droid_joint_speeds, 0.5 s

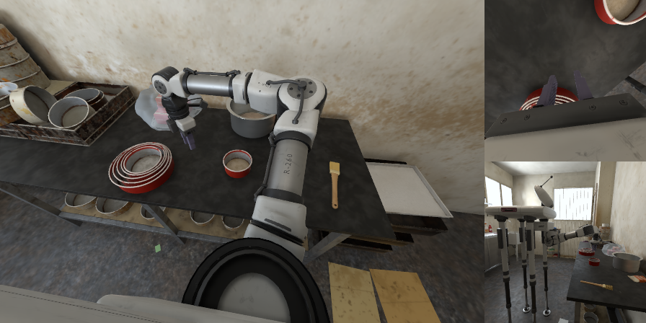R joints 16 108 -94 96 110 -88 119, 678 270 882, -5 -5 -100, -66 -75 7, 34. Torso joints 540. Base. Head 8 50. Camera 247 11 1327, 64 9 -77, 14 -99 0

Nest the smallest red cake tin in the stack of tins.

[0.60, -0.02, 0.14, 0.37, -0.09, -0.03, -0.81, 0.69, -0.002, 0.000, 0.000, 0.000, 0.00, 0.00]
